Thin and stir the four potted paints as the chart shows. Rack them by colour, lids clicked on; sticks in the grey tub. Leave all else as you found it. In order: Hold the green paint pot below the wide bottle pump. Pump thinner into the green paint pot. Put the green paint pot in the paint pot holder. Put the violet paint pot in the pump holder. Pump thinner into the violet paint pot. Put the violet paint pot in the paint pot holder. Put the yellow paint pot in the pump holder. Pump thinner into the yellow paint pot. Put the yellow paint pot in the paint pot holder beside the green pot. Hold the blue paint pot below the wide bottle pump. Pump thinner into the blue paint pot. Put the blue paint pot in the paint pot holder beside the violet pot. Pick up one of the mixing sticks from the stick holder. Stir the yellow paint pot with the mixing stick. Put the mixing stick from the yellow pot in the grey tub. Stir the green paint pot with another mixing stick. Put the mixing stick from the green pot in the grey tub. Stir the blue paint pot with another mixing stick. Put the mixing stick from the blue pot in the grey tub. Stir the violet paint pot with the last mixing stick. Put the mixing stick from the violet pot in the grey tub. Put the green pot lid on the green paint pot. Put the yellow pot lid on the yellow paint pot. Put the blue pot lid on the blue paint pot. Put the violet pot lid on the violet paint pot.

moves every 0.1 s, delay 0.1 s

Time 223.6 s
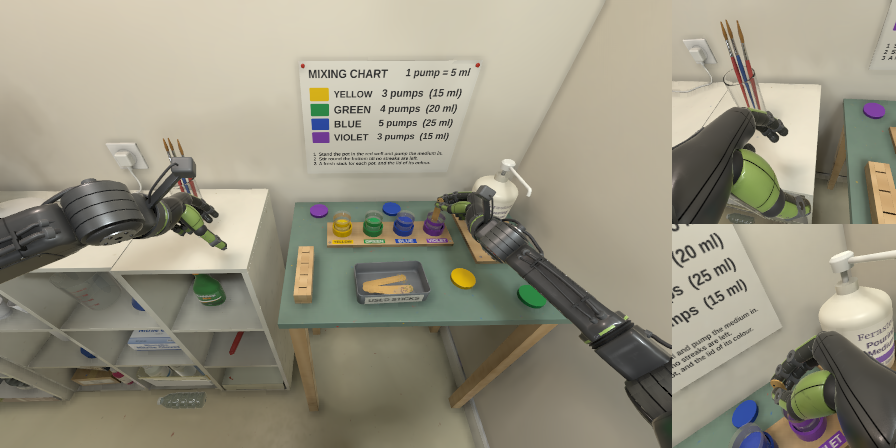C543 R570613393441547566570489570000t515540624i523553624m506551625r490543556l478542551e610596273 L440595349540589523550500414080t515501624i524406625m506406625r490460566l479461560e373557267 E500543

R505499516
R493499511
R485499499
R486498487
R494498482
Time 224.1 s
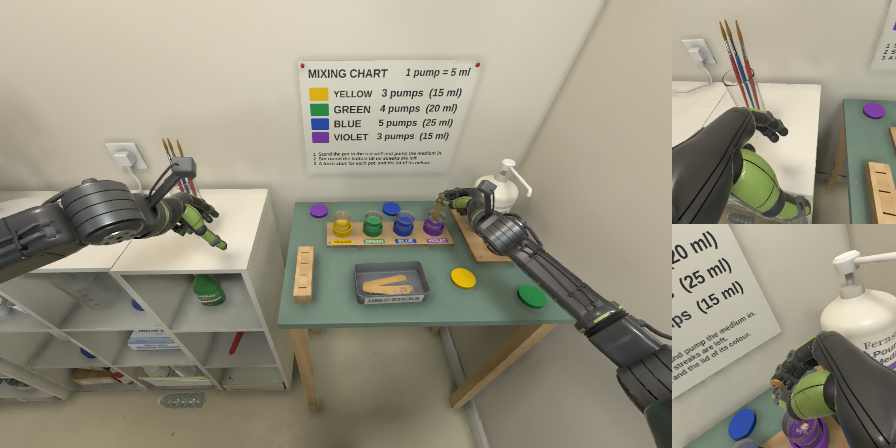C543 R571613397441547566570489571000t515540624i523553624m506551625r490543556l478542551e608595276 L440595349540589523550500414080t515501624i524406625m506406625r490460566l479461560e373557266 E500543

R508498488
R516499499e508491498
R514499510
R505499516
R492499510
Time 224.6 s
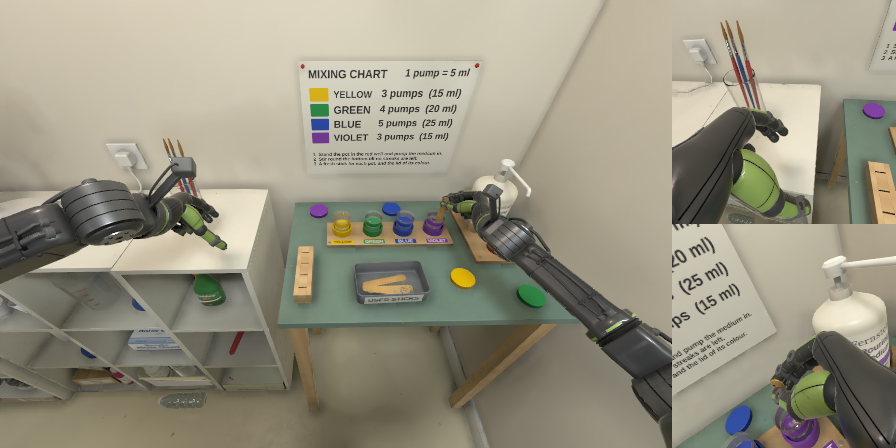C543 R574613395441547566570489570000t515540624i523553624m506551625r490543556l478542551e610594274 L439595349540589523550500414080t515501624i524406625m506406625r490460566l479461560e373557267 E500543

R485499499
R486499487
R495498482t499512496
R508498488
R516499499
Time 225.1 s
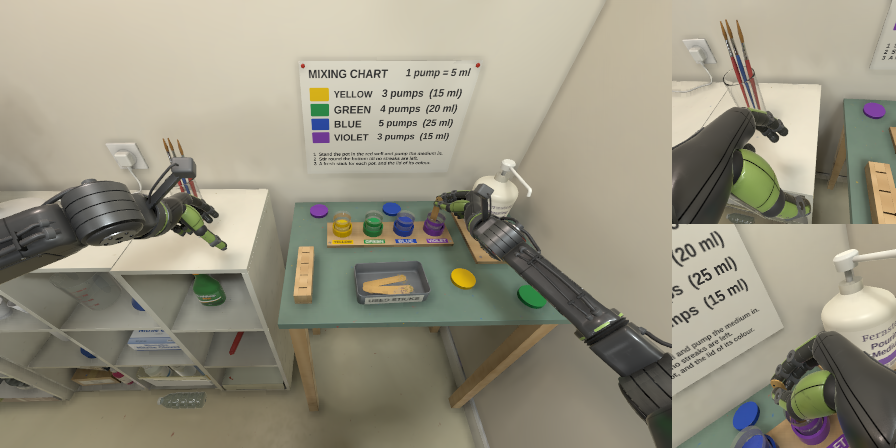C543 R569613394441547566570489570000t515540624i523553624m506551625r490543556l478542551e609596273 L440595349540589523550500414080t515501624i524406625m506406625r490460566l479461560e373557267 E500543

R514499510
R505499516
R492499510
R485499499e494503505
R486499488
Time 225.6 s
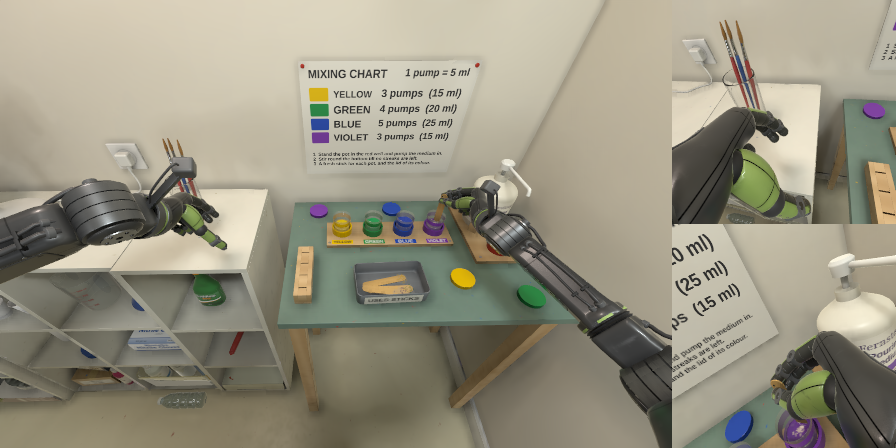C543 R572613398441547566570489571000t514540624i523553624m506551625r490543556l478542551e608594276 L439595349540589523550500414080t515501624i524406625m506406625r490460566l479461560e373557267 E500543

R495498482
R507498487
R516498499
R514500510
R507500516
